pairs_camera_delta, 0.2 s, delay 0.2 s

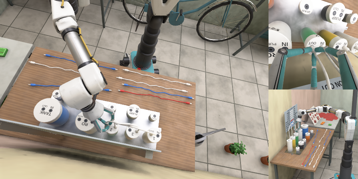R -129 168 688, 19 55 81, 83 34 -43, 8, tips 0 -10 198, 8 7 199, -8 7 199. Base. Camera 909, 13 -38 -92

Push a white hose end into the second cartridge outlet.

position x=+0 y=-1 z=-2 rotation rx=+0.4 ry=-0.4 rz=+0.2 grip=+20 thumb thumb_x=+0 thumb_y=-11 thumb_z=+1 index index_x=+11 index_y=+4 index_z=+0 middle middle_x=-10 middle_y=+3 middle_z=+0
